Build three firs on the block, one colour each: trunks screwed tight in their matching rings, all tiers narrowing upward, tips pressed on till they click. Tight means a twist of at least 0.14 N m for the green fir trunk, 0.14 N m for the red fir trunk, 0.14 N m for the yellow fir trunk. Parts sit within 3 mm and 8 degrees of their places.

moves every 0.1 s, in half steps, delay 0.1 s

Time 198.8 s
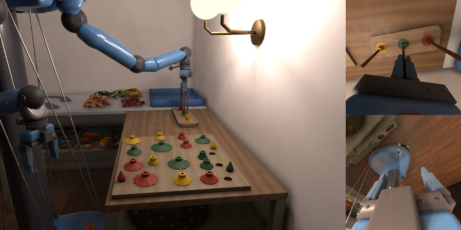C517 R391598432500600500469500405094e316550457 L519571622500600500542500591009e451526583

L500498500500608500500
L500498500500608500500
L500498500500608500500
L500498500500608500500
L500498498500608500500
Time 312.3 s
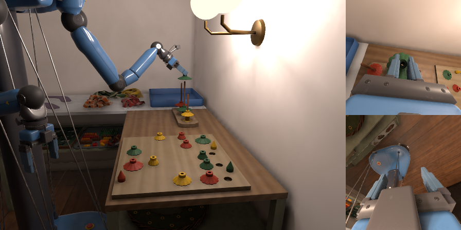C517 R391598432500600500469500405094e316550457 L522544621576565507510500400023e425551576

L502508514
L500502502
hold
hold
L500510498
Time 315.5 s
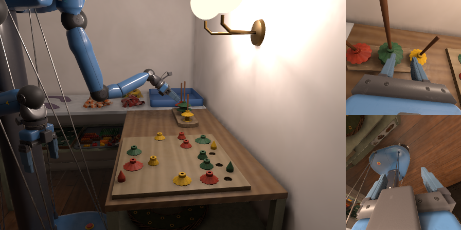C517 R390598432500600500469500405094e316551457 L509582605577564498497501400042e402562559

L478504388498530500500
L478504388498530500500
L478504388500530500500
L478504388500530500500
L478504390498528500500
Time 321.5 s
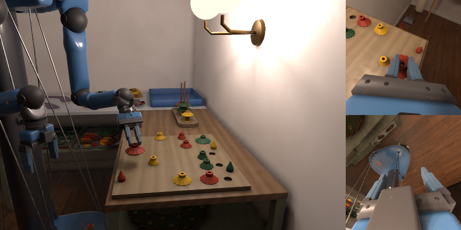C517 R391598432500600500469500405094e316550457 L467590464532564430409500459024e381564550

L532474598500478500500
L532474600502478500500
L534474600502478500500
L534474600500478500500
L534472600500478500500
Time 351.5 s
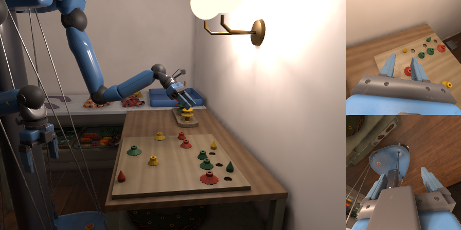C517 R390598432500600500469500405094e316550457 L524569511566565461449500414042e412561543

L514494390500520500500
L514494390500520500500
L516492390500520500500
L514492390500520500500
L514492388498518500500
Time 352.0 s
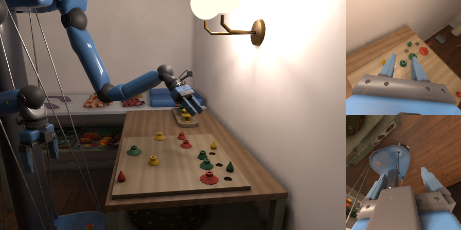C517 R391598432500600500469500405094e316550457 L528567480558565450434500425042e423556534

L514494390498518500500
L514494390500520500500
L514494390500520500500
L516494392500518500500
L514494396500518500500
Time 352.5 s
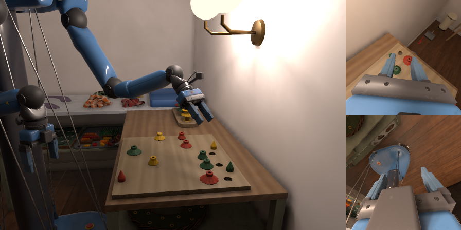C517 R391598432500600500469500405094e316550457 L532566449548565441422500438042e435546521

L512492404498518500500
L510494428498512500500
L508496456500508498500
L502498482
L500498498
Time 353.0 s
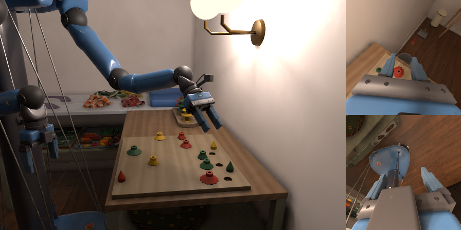C517 R391598432500600500469500405094e316550457 L534565432541564436416501446042e442536512

hold
hold
hold
hold
R500502500 L500504500
R500512500e500512500 L500514500e502512500
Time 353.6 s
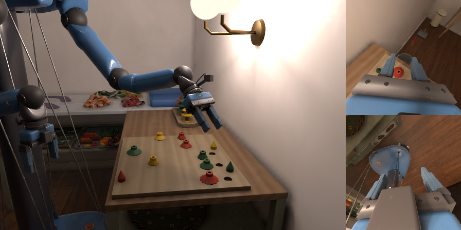C517 R391598432500600500469500405094e316550457 L534565432542564436416501446042e442536512

R500526500e500528500 L500526502e502528500
R500538500e500538500 L500538502e502538500
R500548500e498538500 L502548500e500540500
R500550500e498538500 L500550500e500540500
R500542500e500538500 L500540500e500540500
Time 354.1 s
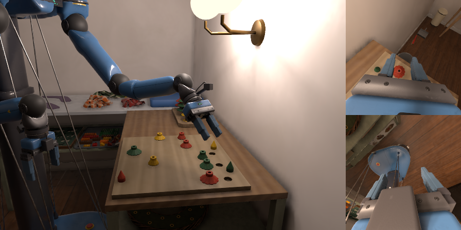C517 R391608432500600500469500405094e315560457 L534575432541564436416500446042e442546512

R498538500e500540500 L500536500e500538500
R498538500e500540500 L500536500e502540500
R500538500e500542500 L500538500e500540500
R500538500e500542500 L500540500e500540500
R500540500e500542500 L500540500e500540500
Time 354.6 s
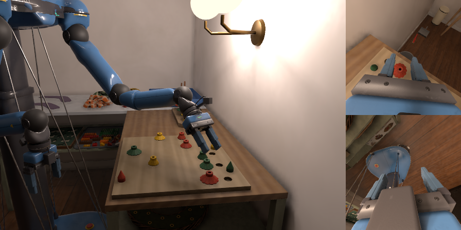C517 R391619432500600500469500405094e315571457 L534586432542564436416500446042e442557512

R500540500e500540500 L498540500e500540500
R500538500e500540500 L498536500e500538500
R500532500e500540500 L500532500e502538500
R500522500e502538498 L500522500e502534500
Re500522498 L500510500e502518500
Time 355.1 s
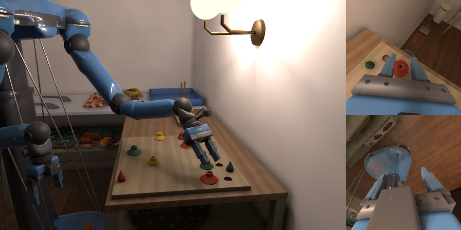C517 R390629432500600500469500405094e316582457 L534596432541564436416500446042e442568512

hold
hold
hold
hold
L500508502
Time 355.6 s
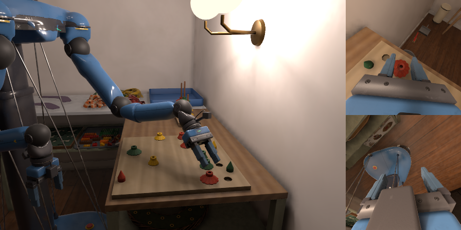C517 R391629432500600500469500405094e316582457 L534597432542564436416500446042e442568512

L500518502
L500530502500500502500
L498534500
L498528500
L500520500498500500460
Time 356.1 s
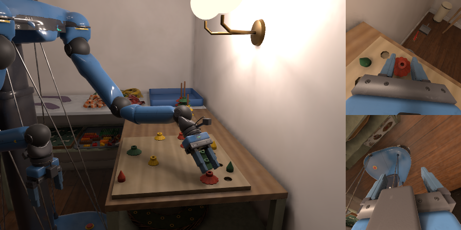C517 R391629432500600500469500405094e316582457 L534604432541565436416500446042e442569512

L500512500500500500460
L500504502500500500460
hold
L500500500500500500471
hold
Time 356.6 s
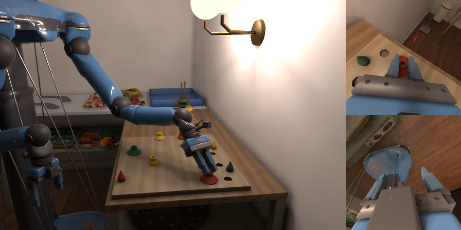C517 R391629432500600500469500405094e316582457 L534605432541564435416499446024e442569512

hold
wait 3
L500490500
L500476500
L500456500
L500442500
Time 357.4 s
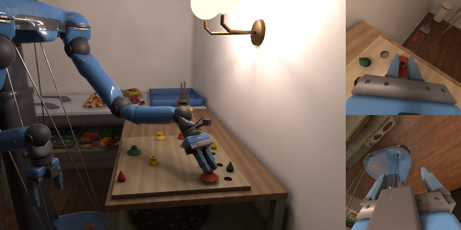C517 R391630432500600500469500405094e316582457 L534600432541564435416500446024e442569512

L500450500
L500468500
L500484500
hold
hold
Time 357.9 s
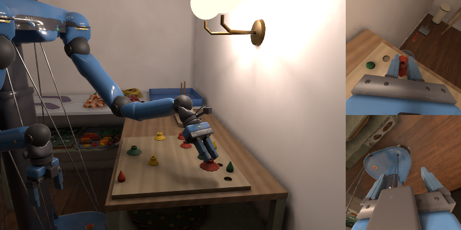C517 R391630432500600500469500405094e316582457 L534593432541565435416499446024e443568512

L498496516500498498500
L494490534500494498500
L490486562500490500500
L486482586500488500500
L484480602500486500500
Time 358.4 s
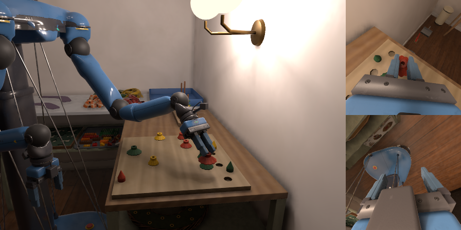C517 R391630432500600500469500405094e316582457 L532590445546564438420500441024e438575518

L484478606500484500500
L484478606500482502500
L482478606500482502500
L482478608500484500500
L484480608500484500500
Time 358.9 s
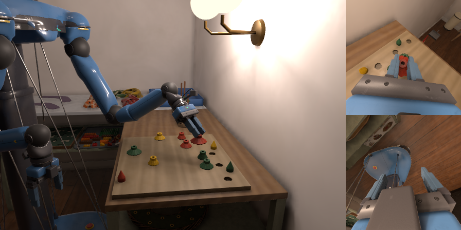C517 R391630432500600500469500405094e316582457 L527583475555564446430500429024e429584531

L484478608500482500500
L482478610502482500500
L482478608502482500500
L484478608500484502500
L484478608500484502500
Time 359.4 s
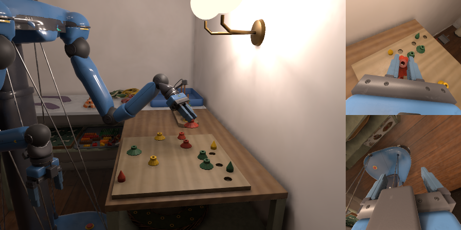C517 R391630432500600500469500405094e316582457 L522577505563564456443500418024e423588541

L484478610500482500500
L484478610500482500500
L486478610500482500500
L486478608500482500500
L484478608502482502500
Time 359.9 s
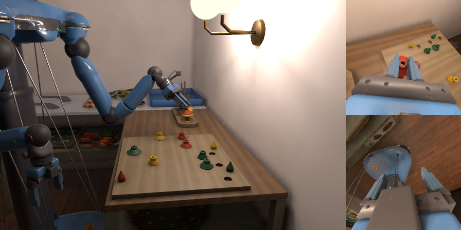C517 R391630432500600500469500405094e316582457 L518571535570564467457500410024e420590550

L484478610502484502500
L486478610500484500500
L484478610500482500500
L482478608500482500500
L482476608500482500500
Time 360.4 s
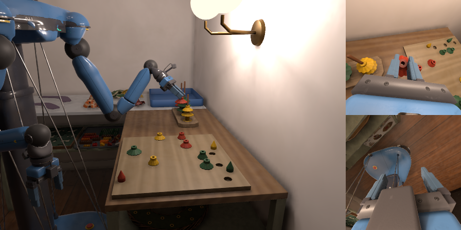C517 R391630432500600500469500405094e316582457 L513565565574564478472499404024e421588560

L482476608502482500500
L482476608502484500500
L482478608500484500500
L482478608500482500500
L486476610500482500500
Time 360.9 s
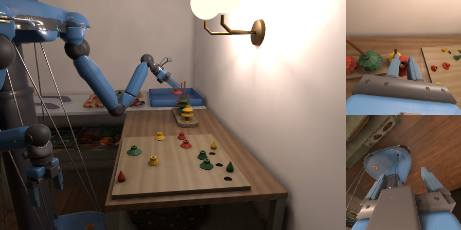C517 R391630432500600500469500405094e316582457 L508559595576564490488500401024e423584572

L492478610500482500500
L498478610500482500500
L506480610502480500500
L514482608502480500500
L524482608500480500500
